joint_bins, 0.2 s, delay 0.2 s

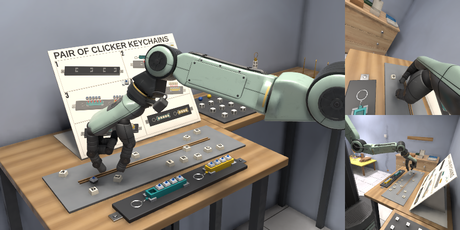R joints -31 20 79 20 -67 -33, 566 383 60, 0 1 -100, 48 88 1, 10, tips 19 36 148, 21 77 150, 8 52 90, -13 48 80. Torso joints 727. Base. Camera -148 647 486, 80 -47 -38, -51 -86 0

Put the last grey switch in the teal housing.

130 149 89 144 125 86 23 128 128 128 128 128 128 128 128 128 128 128 128 128 128 128 128
